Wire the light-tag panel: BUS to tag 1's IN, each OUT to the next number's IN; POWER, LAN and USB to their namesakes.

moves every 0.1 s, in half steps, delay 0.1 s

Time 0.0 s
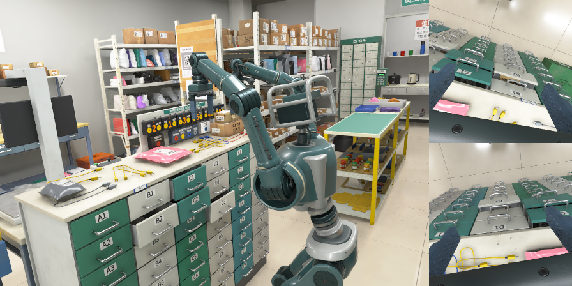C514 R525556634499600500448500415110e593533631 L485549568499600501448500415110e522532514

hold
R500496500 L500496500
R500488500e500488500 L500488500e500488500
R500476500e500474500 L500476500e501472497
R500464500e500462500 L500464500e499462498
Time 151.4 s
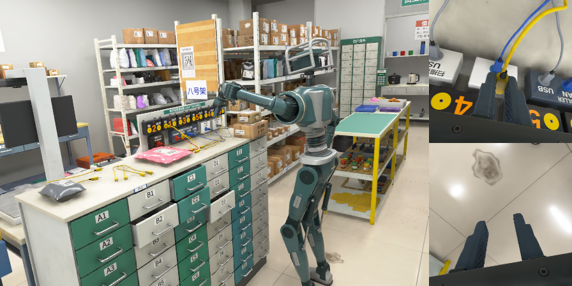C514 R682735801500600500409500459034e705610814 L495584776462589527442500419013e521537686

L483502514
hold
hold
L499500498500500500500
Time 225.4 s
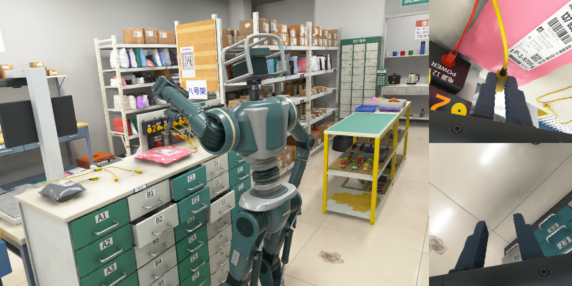C514 R594735665500600500405500468034e618610676 L429583668456589509480500402013e444521591

L453498532498562494500e465528477
L453498532499552496500
L460500527499530498500
L471504522
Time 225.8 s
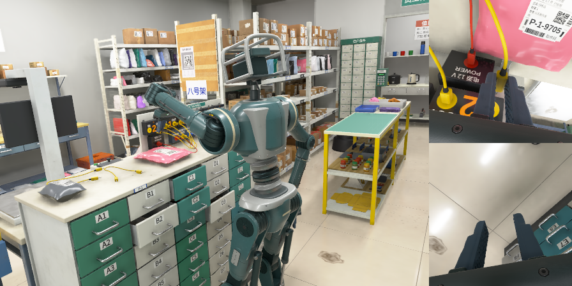C514 R594735665500600500405500468034e618610676 L418583675466591525442500419013e437527586

L487502513
L497500503
hold
hold
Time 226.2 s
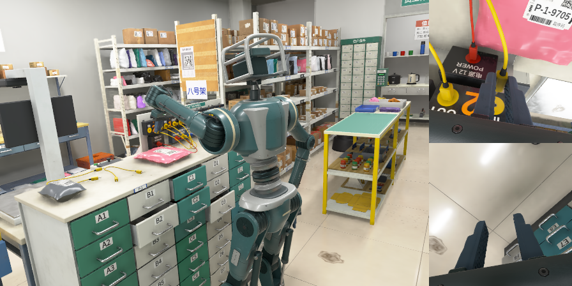C514 R594735665500600500405500468034e618610676 L415583677466591525440500420013e436529588

hold
L493496504497500499500
L485492507496500495500
L483494507
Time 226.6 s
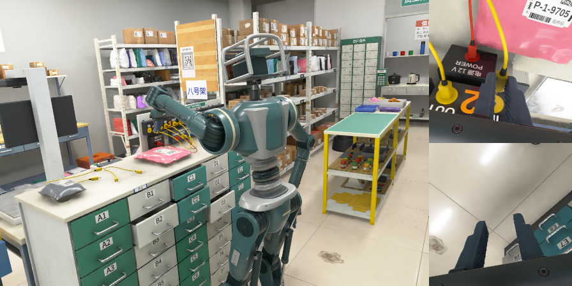C514 R594735665500600500405500468034e618610676 L414582678467591524440500420013e436530589

L483496507497500497500
L486496509
L489498510
L489500510
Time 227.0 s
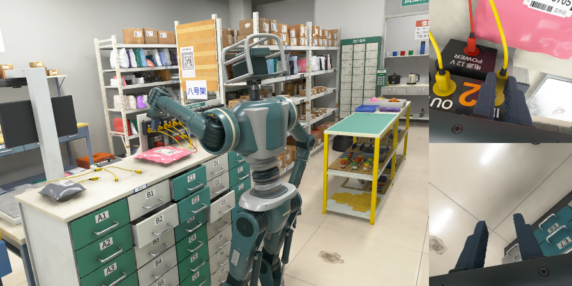C514 R594735665500600500405500468034e618610676 L411581679470593522441500420013e437532592

L487500511
L485500511
L481500514
L476500518503500503500
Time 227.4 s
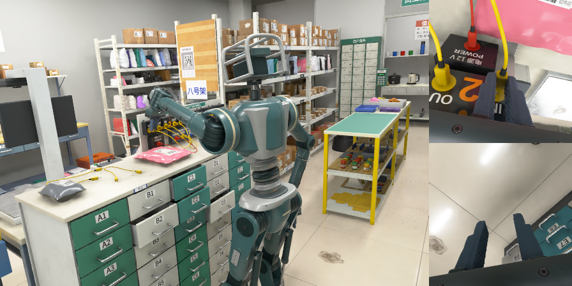C514 R594735665500600500405500468034e618610676 L408581681470593522441500420013e439534595

L473502519506500506500
L469502522507500508500
L469502522507500508500
hold
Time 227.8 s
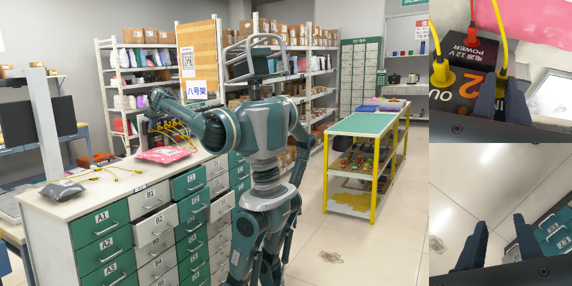C514 R594735665500600501405500468034e618610676 L407581682469593522440499420013e440536598

hold
L481502512506500504500
L491502505505500503500e494486487
L493502504
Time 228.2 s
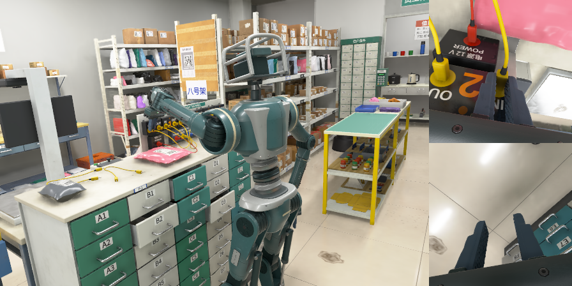C514 R594735665500600500405500468034e618610676 L407581683469593522440499420013e440537598

L494500506503500501500
hold
hold
L498500501
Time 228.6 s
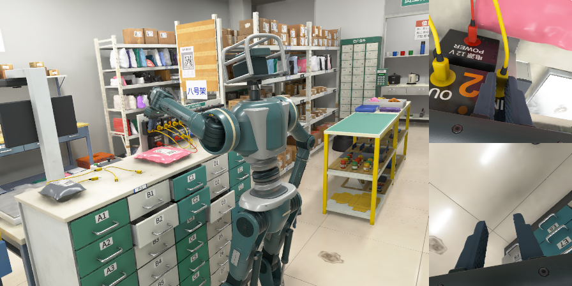C514 R594735665500600500405500468034e618610676 L407581683470593522440500420013e440535598

L501500497
L498500501500500500500
L495500504500500500513
L497500503500500500500
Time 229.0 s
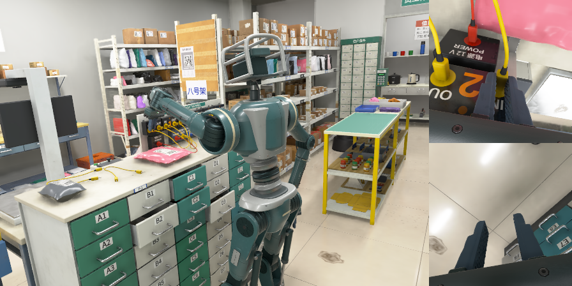C514 R594735665500600500405500468034e618610676 L407581683470593523440500420013e440535597

L498500501
hold
hold
hold
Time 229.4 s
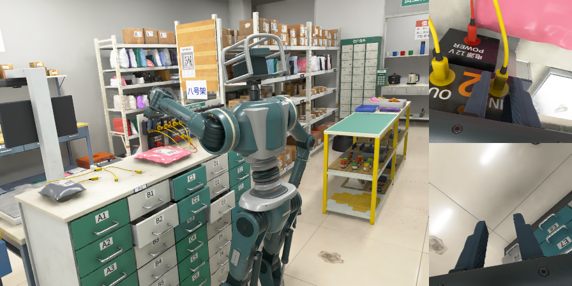C514 R594735665500600500405500468034e618610676 L406581683470593523440500420026e440535597

hold
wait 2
L506484494
L512470486500502500500
L515462468500510500500
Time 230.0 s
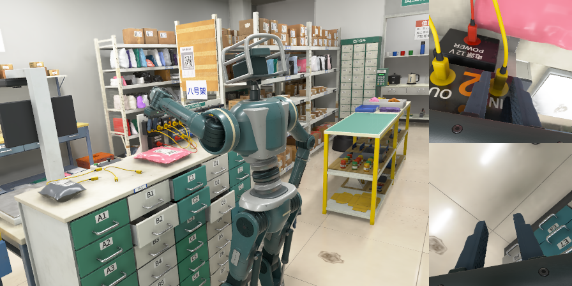C514 R594735665500600500405500468034e618610676 L407580682469593523440500420026e440534596

L513466450500522500500
L505486436500544500500e454480410
L496508430499562498500e447502399
L493518433501570497500e449522405
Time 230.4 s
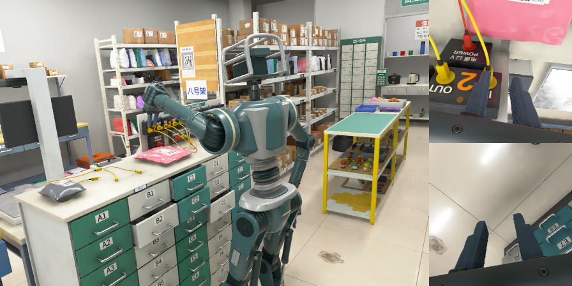C514 R594735665500600500405500468034e618610676 L409574672474592528426499433026e433528582

L494522441501572497503e457534419
L496520447500572500500e468536433
L496516449500574500500e475536447
L496516449499572498500e480536458
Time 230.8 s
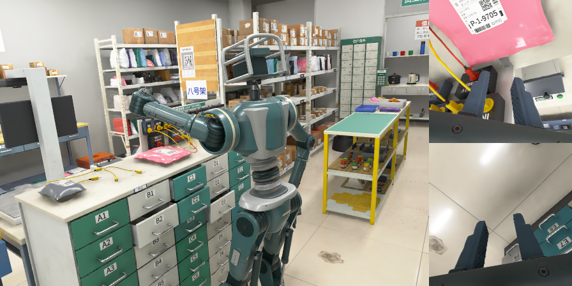C514 R594735665500600500405500468034e618610676 L408578658492592539402500481029e424535563

L496516449500572500500e485534465
L497516451502574499500e489530472
L496516449501574497500
L496514449500572500500
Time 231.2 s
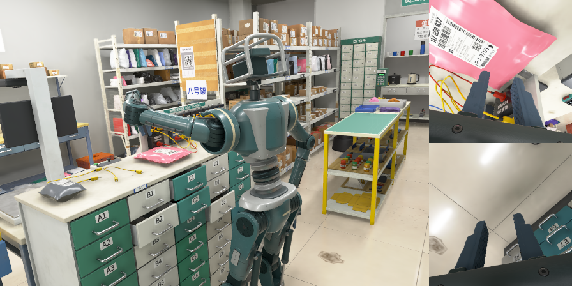C514 R594735665500600500405500468034e618610676 L407581647514592537407500536029e420542555

L496514449500572500500
L494514447500572500500
L493516446499574498500e499510509
L492516444499574498500e501504508
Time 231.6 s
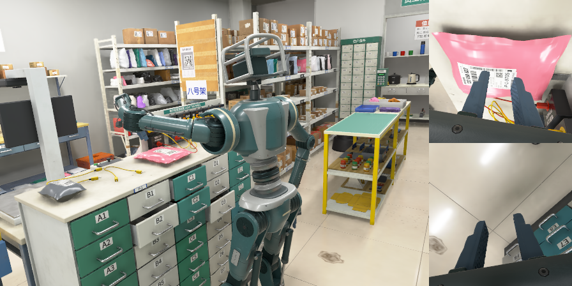C514 R594735665500600500405500468034e618610676 L406585635532592524439500579029e419547554

L492514444502572499500
L491516440502572499500
L488518437499572498503
L486520435499572498500
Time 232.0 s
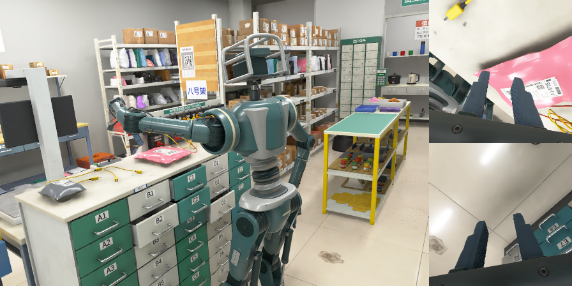C514 R594735665500600500405500468034e618610676 L405588622540591504491500600029e418549555

L485524433500572500500e500498485
L487536439500566500500e500500479
L489546451500556500500e498510482
L492546469499536498500e498514488
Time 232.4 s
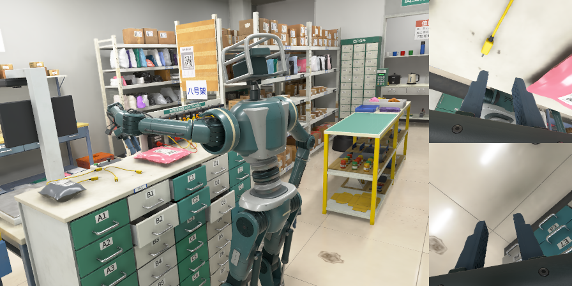C514 R594735665500600500405500468034e618610676 L402594608537591483543500590032e418551552

L498536486499518498500
L499520498500508500500
hold
L500500500
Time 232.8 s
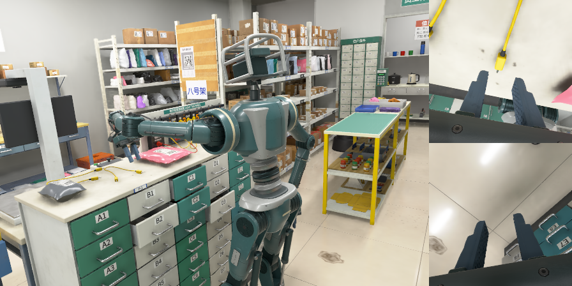C514 R594735665500600500405500468034e618610676 L401602604534591476559500581032e418553551

hold
L502502499500500500496
L506516494501500502500
L511532488501500502495
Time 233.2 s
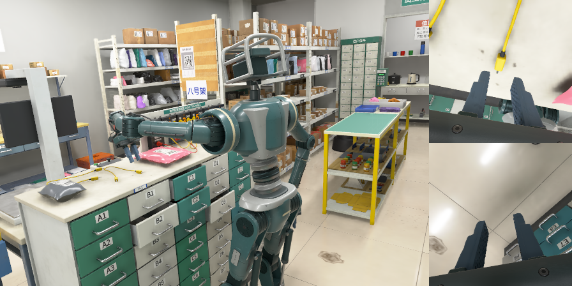C514 R594735665500600500405500468034e618610676 L401603604533591476559500581028e418553551

L513544487503500501500
L511548490
L506542494
L501528497501498502500
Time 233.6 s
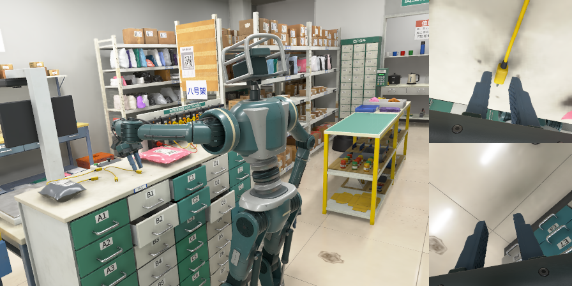C514 R594735665500600500405500468034e618610676 L403612601532592477559500581023e417557546

L502514499
hold
hold
L498500501500502500477
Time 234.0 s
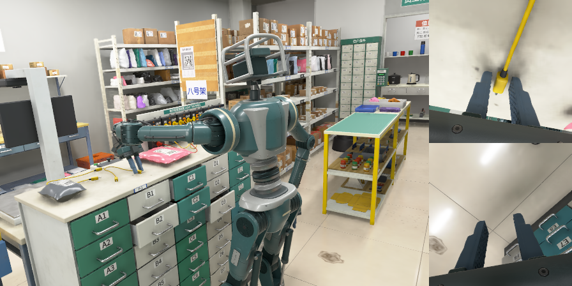C514 R594735665500600500405500468034e618610676 L404615601532592477559500581023e417559545

hold
L500500500500500500500
hold
hold
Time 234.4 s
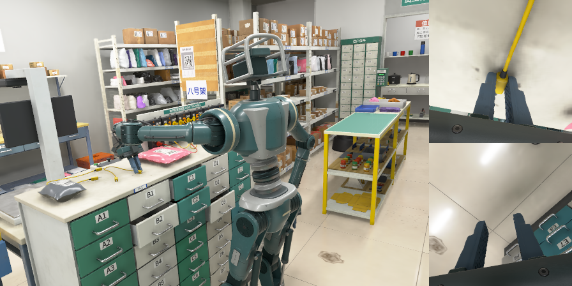C514 R594735665500600500405500468034e618610676 L403615601531592477559500581013e417559545

hold
L498490501
L499480503500498500500
L497468503499492498500
L493458504499484498500e501480504
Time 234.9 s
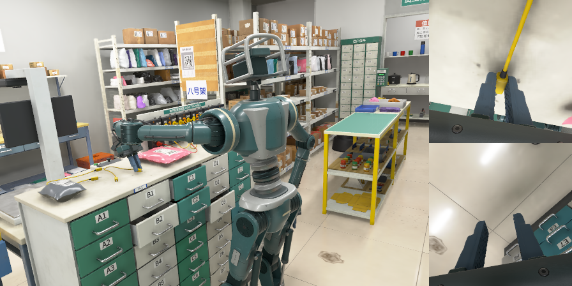C514 R594735665500600500405500468034e618610676 L403612601532592477558500582013e417558545

L491456505500476500500
L493454504501470502500
L491448505501466502500
L488438508498462501500
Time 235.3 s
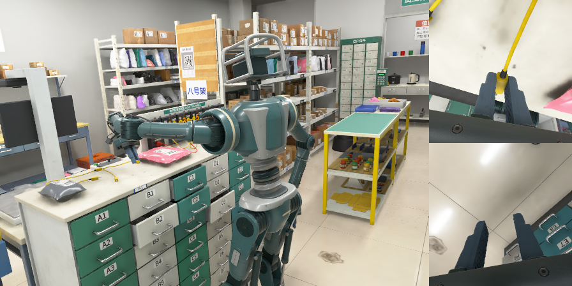C514 R594735665500600500405500468034e618610676 L401602602536592485540500591013e418554545

L488426508498458501500
L486416509500452500500e505470496
L489412506501442497500e507464489
L493412504502434493500
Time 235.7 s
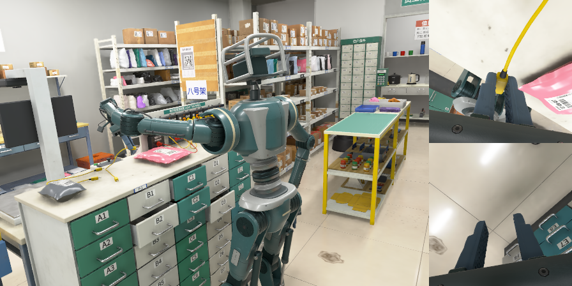C514 R594735665500600500405500468034e618610676 L399584604539592498506500600013e418549544

L494412500503432491500
L495410497505432490500
L497410497507432489500
L499410496507434489500e513478462
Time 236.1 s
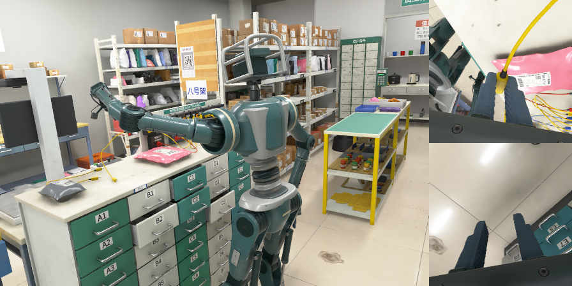C514 R594735665500600500405500468034e618610676 L397564604541588523455498589013e420543539

L501408496511440488500e515476462
L502402493516444484500e514482464
L504396492519452481500e516484470
L506392492524458482500
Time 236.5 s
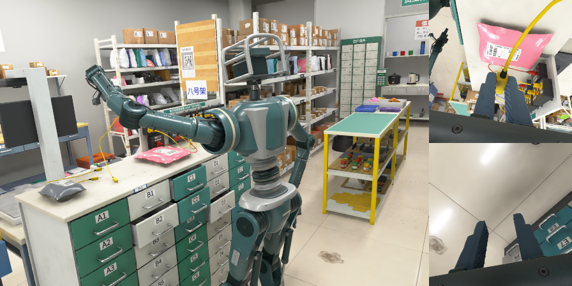C514 R594735665500600500405500468034e618610676 L398543602534580549420497560013e423539531

L506390492526462483500
L505388490526464483500
L504386492527468485500
L503390495528474489500e515472493
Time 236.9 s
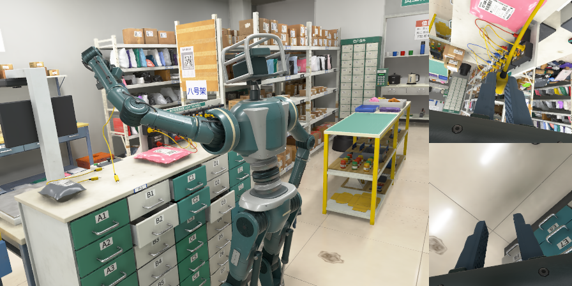C514 R594735665500600500405500468034e618610676 L399518600526564572406499535013e426535526

L501398497527482491500e515470500
L502410499525488492500e507472510
L500422500522492495500e508476512
L500432500518494496500
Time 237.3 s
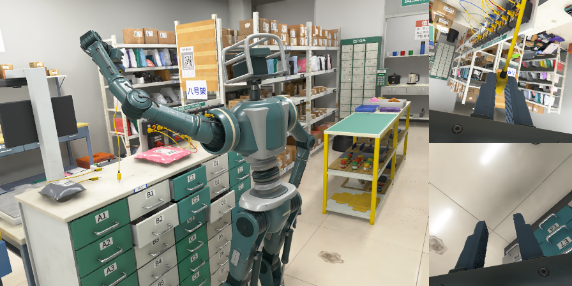C514 R594735665500600500405500468034e618610676 L400496599520547586403500523013e429529526

L500438500516496497500
L500442500516496497500
L500458500511496496500
L500474500508498498500
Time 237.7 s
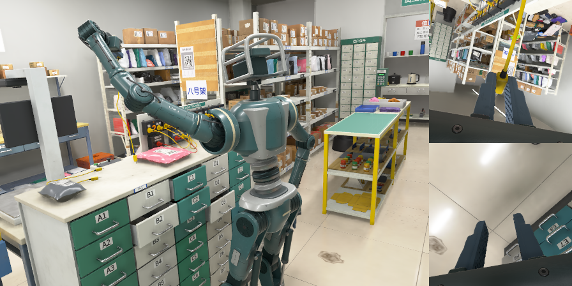C514 R594735665500600500405500468034e618610676 L400483599518536591402500520013e431524530

L497488499
L500496500
hold
hold
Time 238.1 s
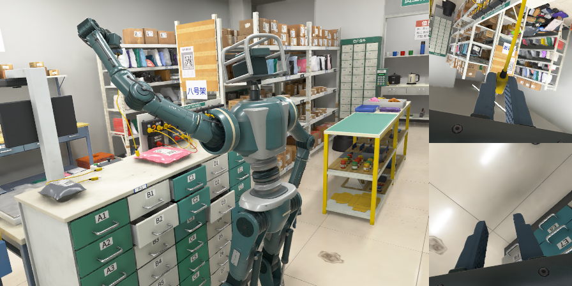C514 R594735665500600500405500468034e618610676 L400481599518534592402500519013e431523531

hold
hold
hold
hold
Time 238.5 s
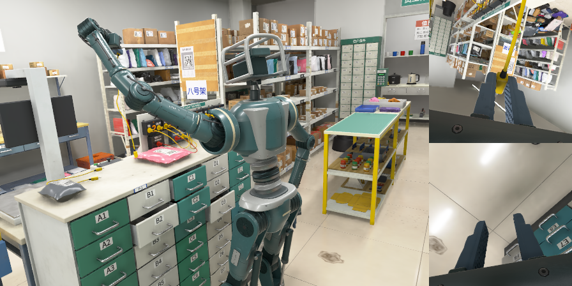C514 R594735665500600500405500468034e618610676 L400481599518534592402500519013e431523531

hold
hold
hold
hold
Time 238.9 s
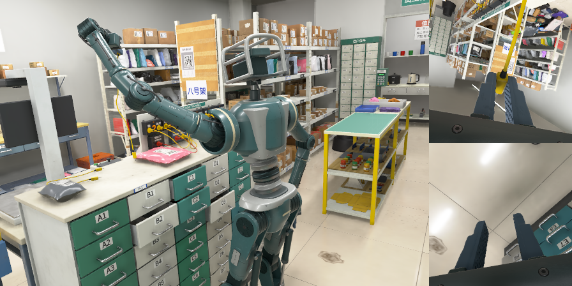C514 R594735665500600500405500468034e618610676 L400481599518534592402500519013e431523531

hold
B500499500
B500497500
B501494500
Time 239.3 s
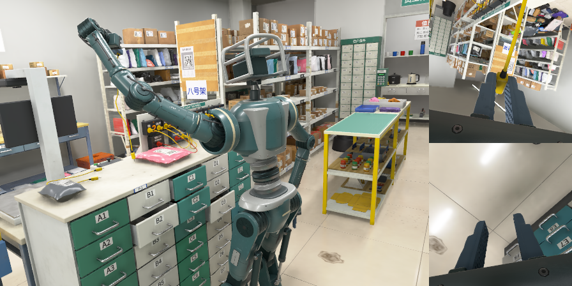C514 R594735665500600500405500468034e618610676 L400481599518534592402500519013e431523531

B501492501
B501491501
B501490501
B501487501
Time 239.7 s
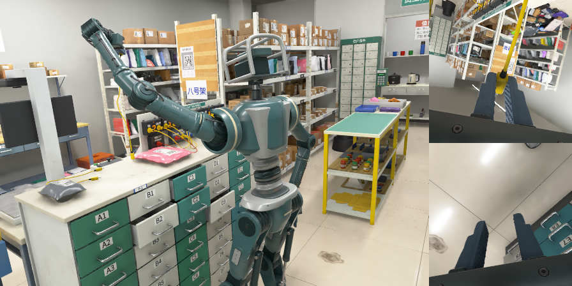C514 R596735668500600500405500468034e620610678 L402481602518534592402500519013e433523534

B502485501
B502483501
B502482501
B502480502
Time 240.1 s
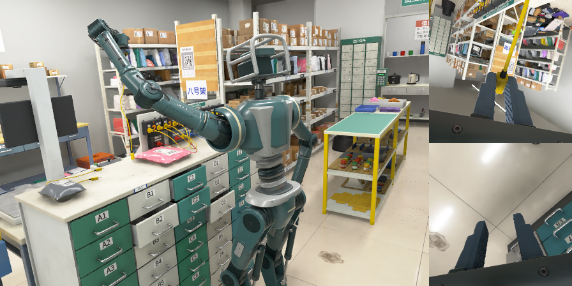C514 R600735674500600500405500468034e624610684 L406481607518534592402500519013e437523538

B502478502
B503476502
B503475502
B503474502
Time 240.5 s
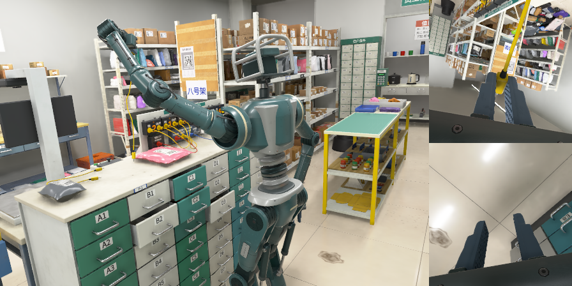C514 R606735682500600500406500467034e629610692 L413481614517534593402500518013e444523545

B503472502
B503471502
B503469502
B504468503
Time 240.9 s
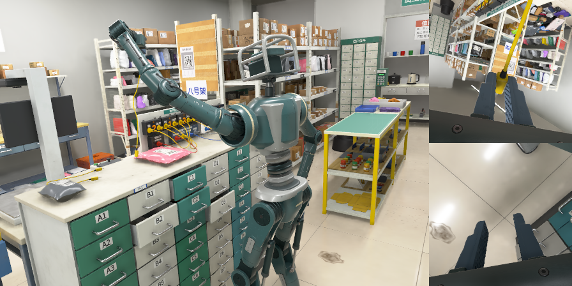C514 R613735692500600500406500466034e636610702 L420481623516534593402500517013e452523554

B504467503
B504466503
B504465503
B504464503
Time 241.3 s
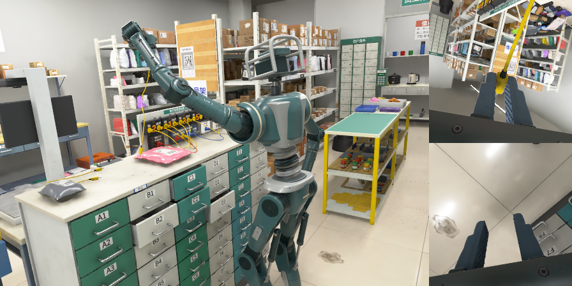C514 R622735705500600500406500465034e645610714 L429481633516534593401500517013e461523565

B504464502
B504463502
B504462503
B504461504
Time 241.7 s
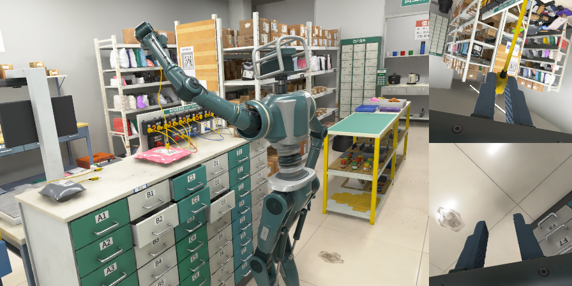C514 R631735718500600500406500465034e654610728 L439481645515534593401500516013e472523577

B505461503
B505461503
B504460503
B504460503
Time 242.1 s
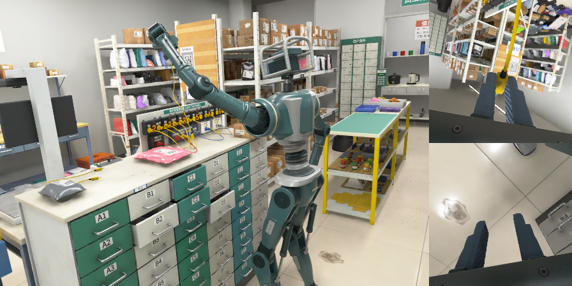C514 R641735733500600500407500464034e663610743 L449481658514534593401500515013e483523590

B504460503
B505461503
B505460503
B504461503
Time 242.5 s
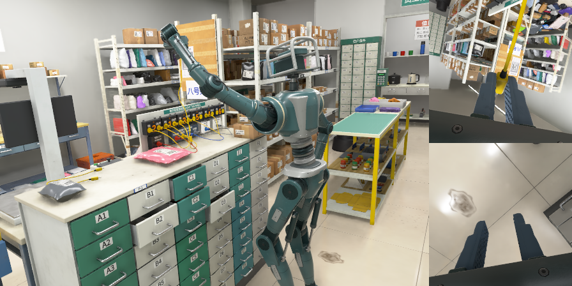C514 R650735748500600500407500463034e673610758 L460481671513534593401500514013e494523604

B504461503
B504462503
B505462503
B505463503
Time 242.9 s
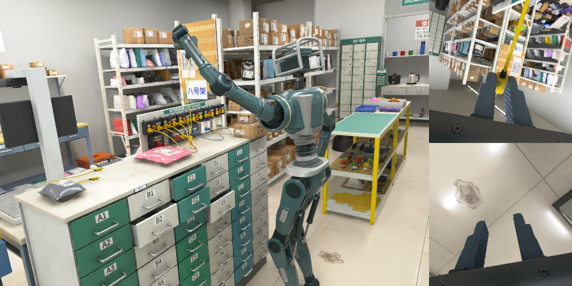C514 R660735762500600500407500462034e682610773 L470481684512534593401500513013e505523617

B504464503
B503464503
B504465503
B504467503
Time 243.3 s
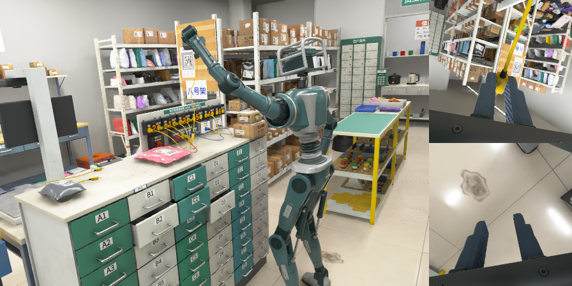C514 R668735776500600500408500461034e691610787 L480481696511534593401500512013e515523629

B504468503
B503469502
B503470502
B503472502
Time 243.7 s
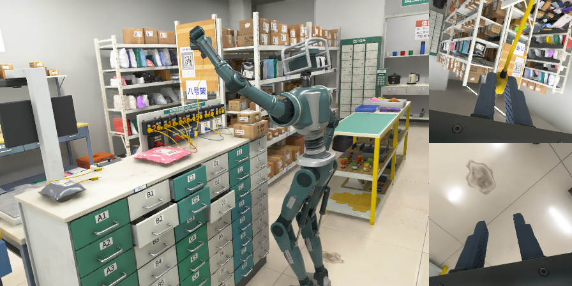C514 R676735788500600500408500460034e698610800 L488481707511534593401500511013e523523641

B503473502
B503474502
B503476502
B503478502
